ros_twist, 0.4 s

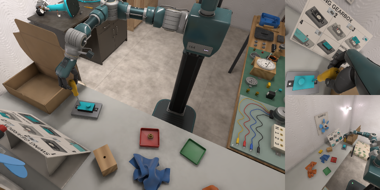R 547 -508 995, -2 3 -100, 96 -27 -3, 22, tips 15 27 124, 24 63 125, 6 64 126, -10 43 56, -22 42 51. Base. Camera 1000 -4 1645, -62 -20 -76, -36 93 5

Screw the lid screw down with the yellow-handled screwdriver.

twist: {linear: {x: -0.002, y: -0.003, z: -0.009}, angular: {x: -0.01, y: 0.02, z: -1.39}}
gripper: {position: 0.007}
thumb: {thumb_x: 0.000, thumb_y: 0.000, thumb_z: 0.000}
index: {index_x: 0.000, index_y: 0.000, index_z: 0.000}
middle: {middle_x: 0.000, middle_y: 0.000, middle_z: 0.000}
ring: {ring_x: 0.000, ring_y: 0.000, ring_z: 0.000}
little: {little_x: 0.000, little_y: 0.000, little_z: 0.000}
cmd_vel: {linear: {x: 0.000, y: 0.000}, angular: {z: 0.000}}
